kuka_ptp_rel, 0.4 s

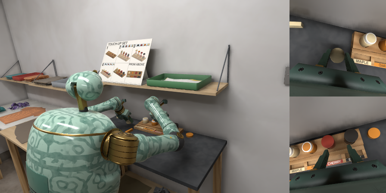R joints 81 13 -56 90 76 -123 -82, 656 -63 75, 55 -1 -83, -2 -100 0, 59. L joints 79 46 -61 109 81 -103 -94, 625 228 49, 56 0 -83, -1 -100 0, 45. Torso joints 203. Base. Camera -309 -704 613, 74 61 -28, 61 -79 -9

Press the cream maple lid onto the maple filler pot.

R: PTP_REL {A1 -2.47, A2 8.79, A3 2.39, A4 7.86, A5 3.33, A6 -0.44, A7 -1.26}
L: PTP_REL {A1 2.78, A2 -3.19, A3 -0.85, A4 -0.83, A5 2.20, A6 -3.65, A7 3.32}
L: GRIP(34.6)
